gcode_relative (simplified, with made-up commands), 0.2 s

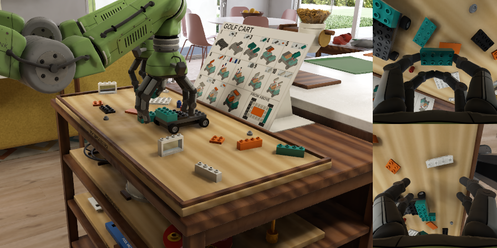R 442 -139 103, 0 0 -100, -100 8 0, 99, tips 18 -57 147, 18 58 147, -18 57 147, -18 -57 147. L 525 102 97, -1 1 -100, -52 86 1, 56, tips 18 40 146, 18 -33 146, -18 -5 139, -18 5 139. Base. Camera -14 -950 404, 50 80 -34, 85 -53 1

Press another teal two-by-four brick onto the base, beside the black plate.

T1 G91 G1 X-0.6 Y-0.5 Z0.5 A0.0 B0.0 C0.0 S98.3
T2 G91 G1 X16.4 Y-42.8 Z2.4 A0.1 B-0.2 C-11.4 S41.6
